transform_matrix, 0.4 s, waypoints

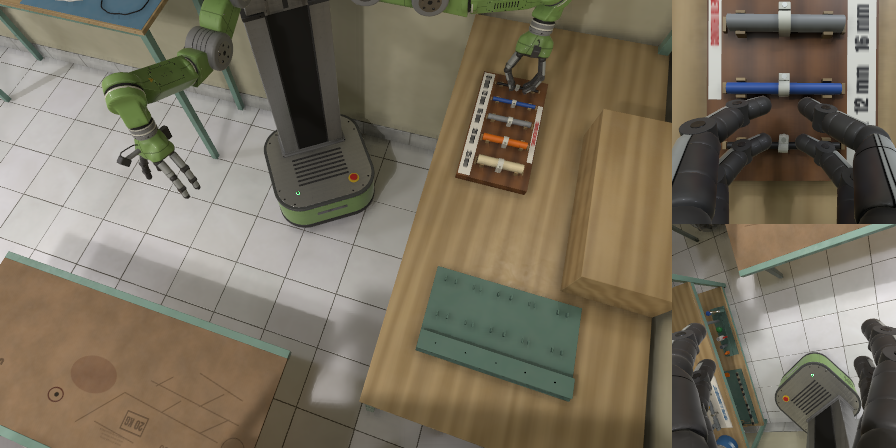R 420 -421 137, 30 -3 -95, -72 -66 -21, 126, tips 18 -74 147, 18 74 147, -18 74 147, -18 -74 147. L 371 581 59, 35 -25 -90, -59 -81 0, 22, tips 18 19 147, 18 -19 147, -18 -19 146, -18 19 146. Base. Camera 1101 -105 1094, -41 5 -91, 27 96 -7
right matrix: 0.621 -0.725 0.298 0.420 -0.754 -0.657 -0.025 -0.421 0.214 -0.209 -0.954 0.137; gripper: 0.126; thumb: 0.018 -0.074 0.147; index: 0.018 0.074 0.147; middle: -0.018 0.074 0.147; ring: -0.018 -0.074 0.147
left matrix: 0.730 -0.588 0.348 0.371 -0.531 -0.809 -0.252 0.581 0.430 -0.001 -0.903 0.059; gripper: 0.022; thumb: 0.018 0.019 0.147; index: 0.018 -0.019 0.147; middle: -0.018 -0.019 0.146; ring: -0.018 0.019 0.146
base: 0.000 0.000 0.000

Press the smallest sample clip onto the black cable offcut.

right matrix: 0.621 -0.724 0.299 0.420 -0.754 -0.657 -0.024 -0.421 0.214 -0.210 -0.954 0.137
left matrix: 0.798 -0.582 0.155 0.373 -0.571 -0.813 -0.115 0.579 0.193 0.004 -0.981 0.057; thumb: 0.018 0.018 0.147; index: 0.018 -0.018 0.147; ring: -0.018 0.020 0.147
